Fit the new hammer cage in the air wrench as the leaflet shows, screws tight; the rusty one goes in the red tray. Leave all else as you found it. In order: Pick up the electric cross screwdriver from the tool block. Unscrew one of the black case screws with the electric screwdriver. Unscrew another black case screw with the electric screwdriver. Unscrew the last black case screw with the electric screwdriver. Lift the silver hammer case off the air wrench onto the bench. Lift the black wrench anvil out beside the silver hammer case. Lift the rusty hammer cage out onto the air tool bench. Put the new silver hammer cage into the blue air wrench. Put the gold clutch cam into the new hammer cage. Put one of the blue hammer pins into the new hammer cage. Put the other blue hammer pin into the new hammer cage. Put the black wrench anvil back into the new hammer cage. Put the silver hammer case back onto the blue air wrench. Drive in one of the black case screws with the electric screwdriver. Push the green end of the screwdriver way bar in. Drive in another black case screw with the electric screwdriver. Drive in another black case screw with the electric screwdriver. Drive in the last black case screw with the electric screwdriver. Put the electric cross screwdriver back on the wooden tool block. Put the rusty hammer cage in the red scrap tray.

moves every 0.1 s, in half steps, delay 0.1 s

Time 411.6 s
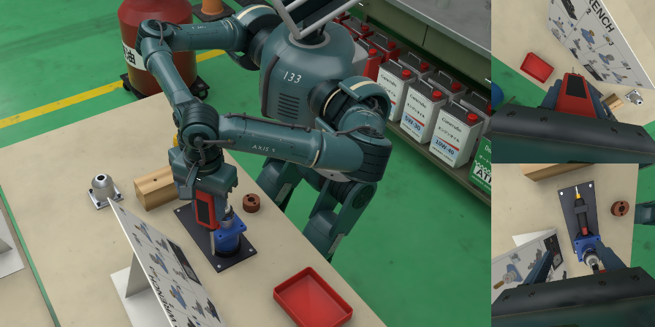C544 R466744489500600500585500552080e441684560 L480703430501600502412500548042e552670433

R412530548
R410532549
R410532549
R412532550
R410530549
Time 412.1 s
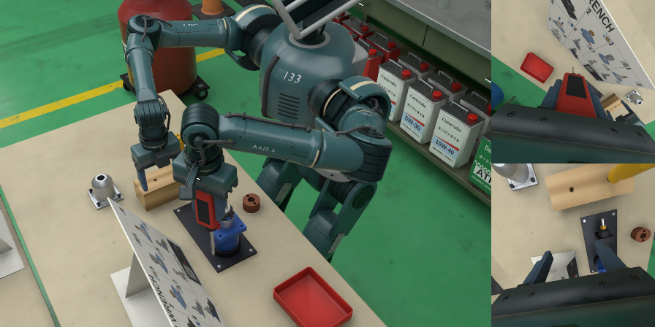C544 R441753503501600500585500552080e431690577 L480703430501600502412500548042e552670433

R410530549e487516548
R412530548e490514545
R412532548e492516538
R412532550
R412530548
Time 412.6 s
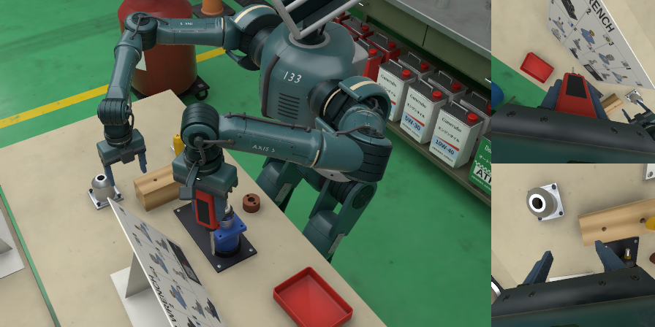C544 R417761516500600500585500552080e428695589 L480703430501600502412500548042e552670433

R417528544
R434524538
R453516526
R479508512
hold
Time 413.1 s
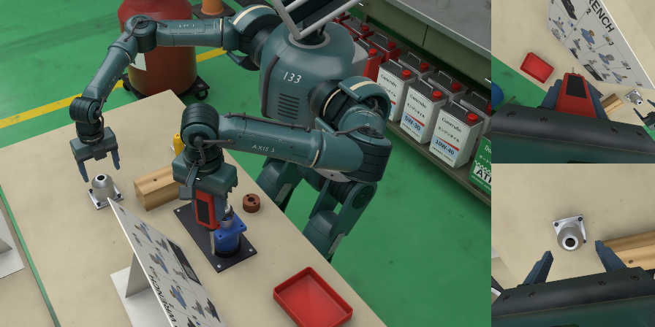C544 R397768527501600499585500552080e427700595 L480703430501600502412500548042e552670433

R500498500
hold
R500508500
R500528500
R501548502
R501560502
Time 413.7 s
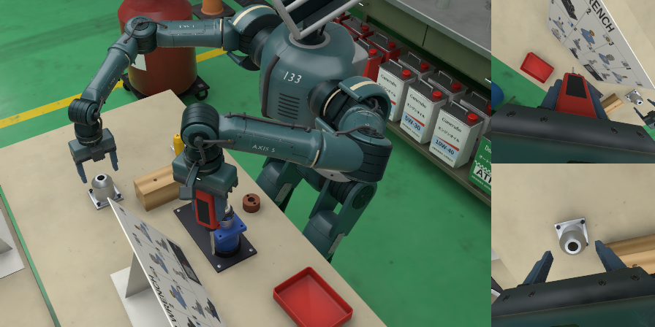C544 R396771527500600499585500552080e427702594 L480703430501600502412500548042e552670433

R501560502
R501552502
R500540500
R502520499
R500506500
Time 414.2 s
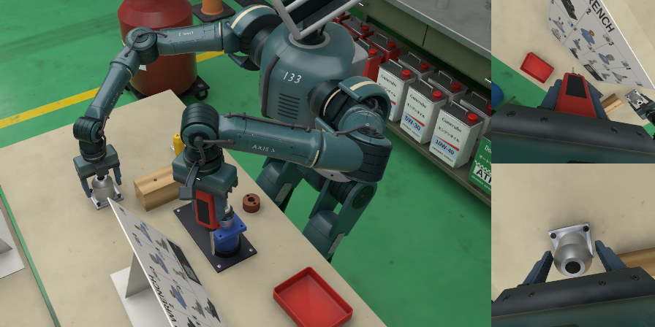C544 R396785528500600500585500552080e427709592 L480703430501600502412500548042e552670433

hold
hold
R500500500502500499463
hold
R502500499500500500500
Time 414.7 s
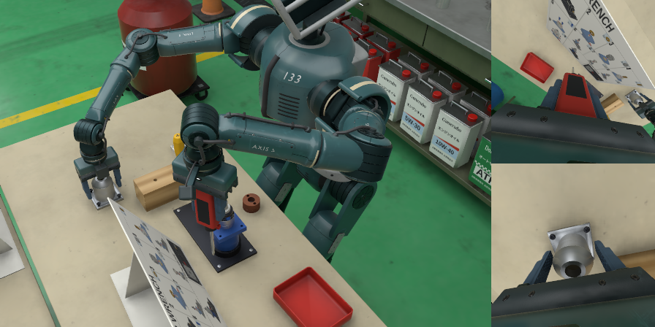C544 R396786528500600500585500552074e427709592 L480703430501600502412500548042e552670433

hold
hold
hold
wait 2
R506470498
R513438494
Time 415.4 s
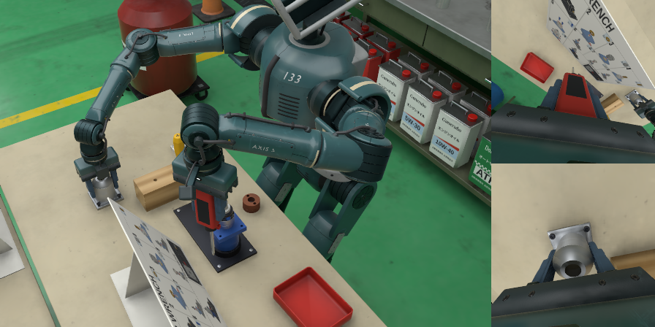C544 R396786528500600500585500552058e427709592 L480703430501600502412500548042e552670433

R523412485
R538406479e501448504
R554416470e503452495
R568432462e504462486
R579446457e506468477
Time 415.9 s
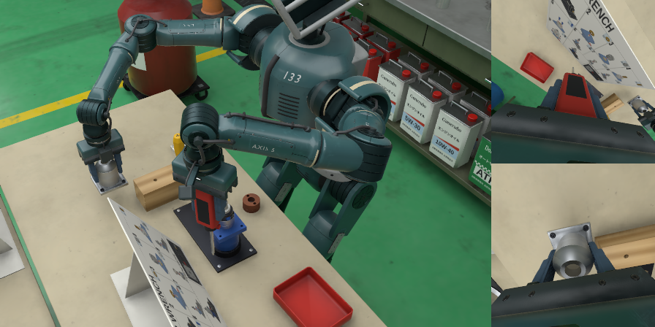C544 R405766523500600500585500552058e427698593 L480702430501600502412500548042e552670433

R584452453e508468469
R586456452500500500500
R584456453
R586456452
R586456452
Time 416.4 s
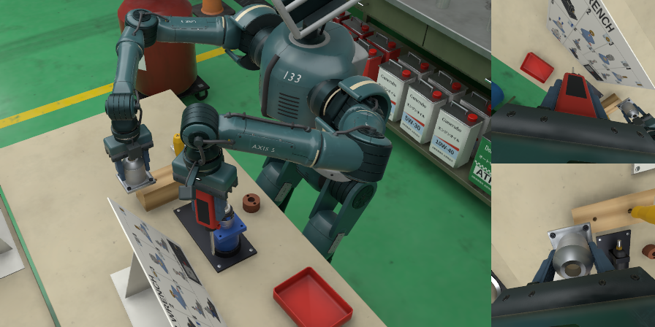C544 R427753510500600500585500552058e429690585 L480703430501600502412500548042e552670433

R587456454
R585456455
R584458453
R586458452
R586460452e539470441
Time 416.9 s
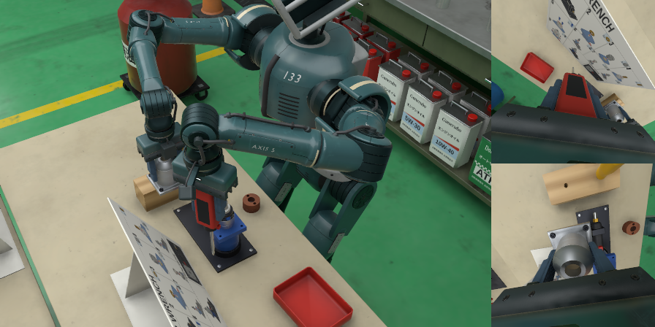C544 R451741498500600500585500552058e435684570 L480703430501600502412500548042e552670433

R588464452
R590476451
R590488451
R580498459
R563508467
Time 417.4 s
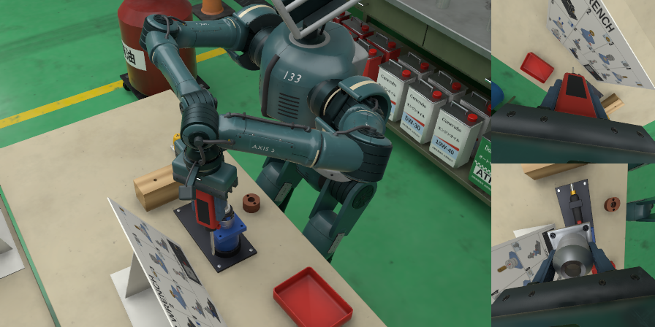C544 R475734484500600501585500552058e447678553 L480703430501600502412500548042e552670433

R536526481
R513544494
R502552499
R501552502
R501548502
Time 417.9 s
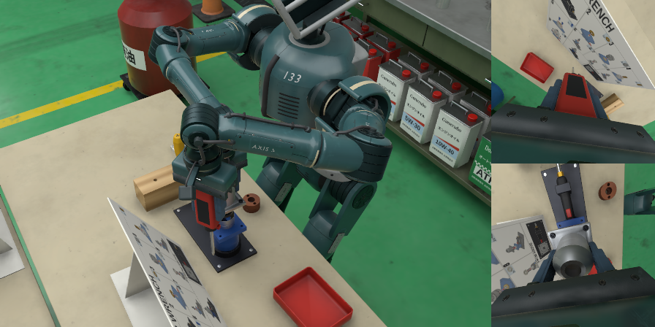C544 R484743479500600501585500552058e452682546 L480703430501600502412500548042e552670433

R501542502
R500524500
hold
hold
hold
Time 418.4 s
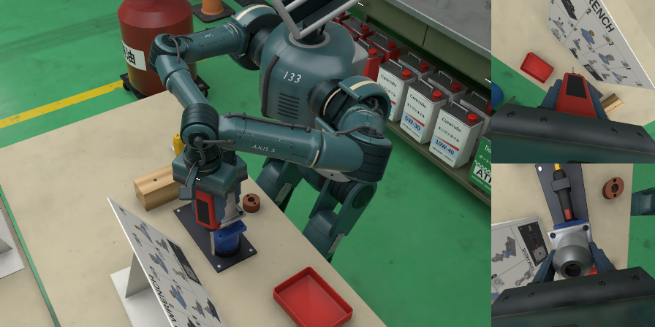C544 R484752479500600501585500552058e451687545 L480703430501600502412500548042e552670433

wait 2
R501500502500502500500
R501502502500504500500
R500506500
R500508500
R502510499
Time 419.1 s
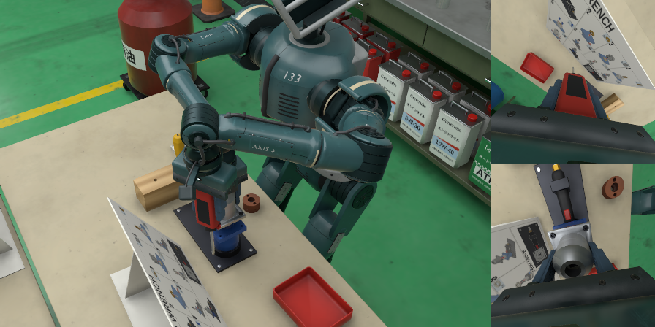C544 R484753479500600501586500551058e451687545 L480703430501600502412500548042e552670433

R502510499
R500510500
R501510502
R501510502
R500508500
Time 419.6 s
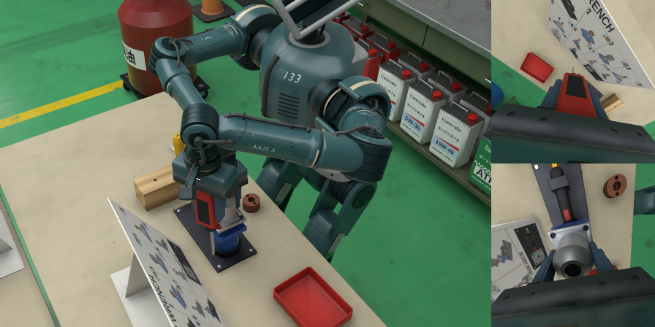C544 R484756479500600501586500551058e451689545 L480703430501600502412500548042e552670433

R500508500
R500510500
R501510502
R501510502
R500510500
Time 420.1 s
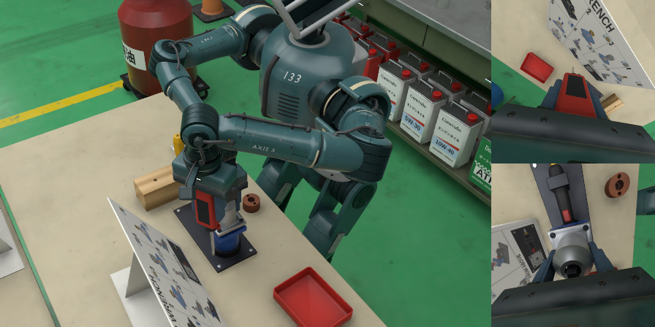C544 R484759479500600501586500551058e451690545 L480703430501600502412500548042e552670433

R502510499
R502508499
R501508502
hold
hold
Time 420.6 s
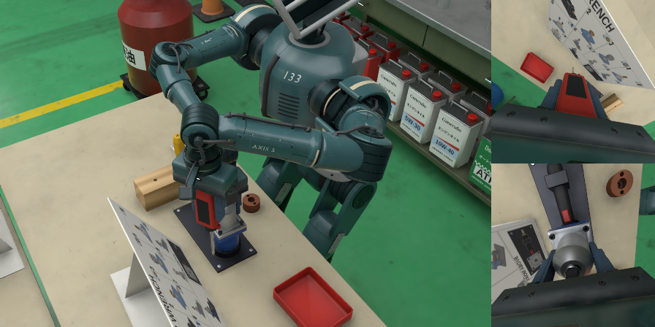C544 R484762479499600500586500551058e451692544 L480702430501600502412500548042e552670433

hold
R500498500500500500500
hold
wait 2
R500500500500500500522
hold
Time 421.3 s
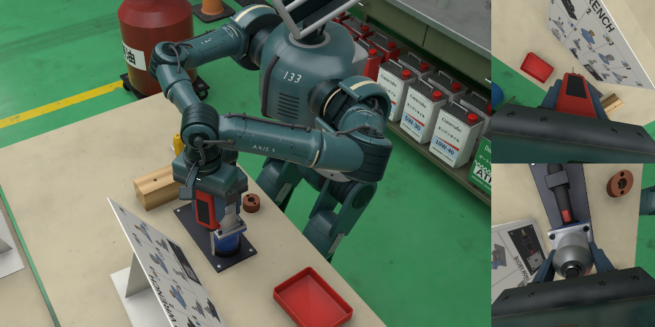C544 R484762479499600500586500551058e451692544 L480703430501600502412500548042e552670433

hold
hold
hold
hold
R501488502500498500500
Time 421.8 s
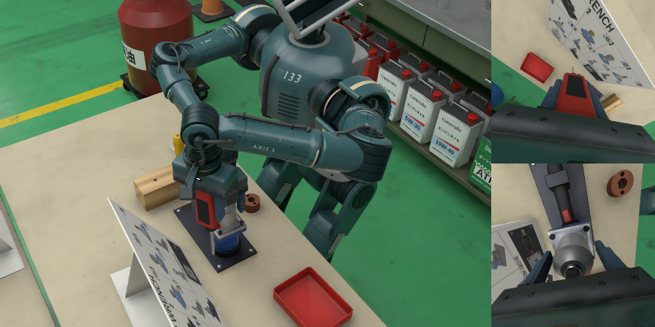C544 R484762479499600500586500551080e451692544 L480703430501600502412500548042e552670433

R501462502499490498500
R498432501499482498500
R498408499500476500500
R496400501499470502500
R493408504500466506500
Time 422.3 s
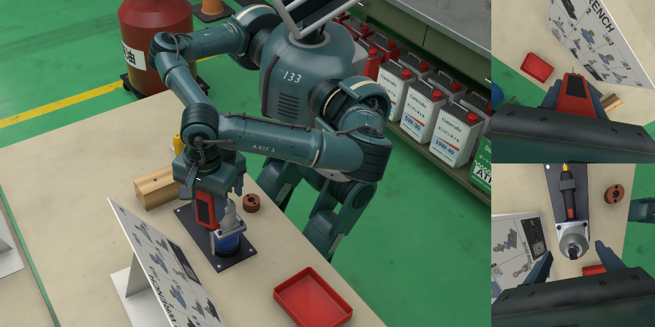C544 R484745479500600500578500563080e451686546 L480703430501600502412500548042e552670433

R488426508500462515500
R486452508496458524500
R483468507494456531500
R481474505495454533500
R481474505495452535500 L496498509
